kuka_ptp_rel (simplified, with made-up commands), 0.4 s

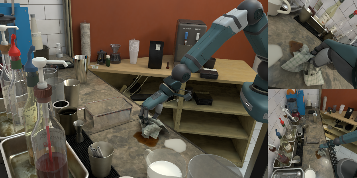R joints -31 36 102 2 1, 559 334 934, 6 3 -100, 86 51 7, 0, tips 18 40 123, 21 56 126, 4 54 125. Torso joints 622. Camera 501 1145 1445, 14 -90 -41, -98 -18 5

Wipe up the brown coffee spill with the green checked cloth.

PTP_REL {A1 -2.42, A2 4.88, A3 -5.77, A4 0.96, A5 -0.05}
